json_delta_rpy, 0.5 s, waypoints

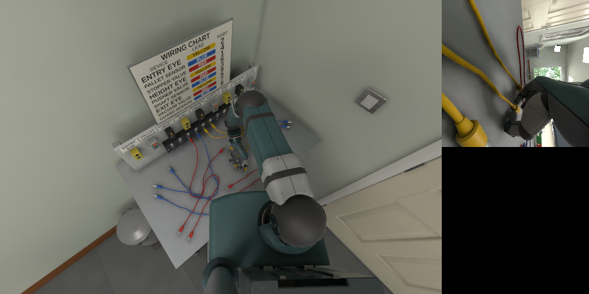R 390 85 1, -51 37 -78, -64 -77 5, 8, tips 16 30 106, 18 63 108, 7 43 74. Camera 5 172 941, 47 -1 -88, -2 -100 0

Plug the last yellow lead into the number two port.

{"arm": {"position": {"x": -0.8, "y": -0.3, "z": -0.8}, "rotation": {"roll": -0.1, "pitch": 0.1, "yaw": -0.1}, "grip": 0.02, "thumb": {"thumb_x": 1.5, "thumb_y": 4.2, "thumb_z": -2.0}, "index": {"index_x": 0.9, "index_y": -7.5, "index_z": -2.4}, "middle": {"middle_x": 0.0, "middle_y": 0.0, "middle_z": -3.0}}}
